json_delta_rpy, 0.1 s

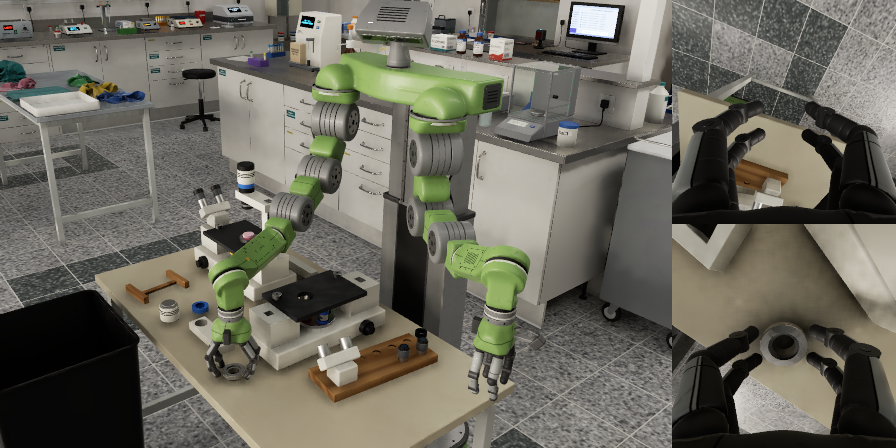R 587 56 22, 0 0 -100, -73 69 0, 55, tips 18 -35 147, 18 35 146, -18 35 146, -18 -36 147. L 312 605 186, 0 0 -100, 94 33 0, 45, tips 19 31 146, 18 -30 147, -18 -31 146, -18 30 147. Base. Camera 1218 1244 976, -57 -72 -39, -79 62 2

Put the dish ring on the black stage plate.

{"right": {"grip": 0.38, "thumb": {"thumb_x": 0.0, "thumb_y": 2.6, "thumb_z": 0.0}, "index": {"index_x": 0.0, "index_y": -2.7, "index_z": 0.0}, "middle": {"middle_x": 0.0, "middle_y": -2.7, "middle_z": 0.0}, "ring": {"ring_x": 0.0, "ring_y": 2.7, "ring_z": 0.0}}}
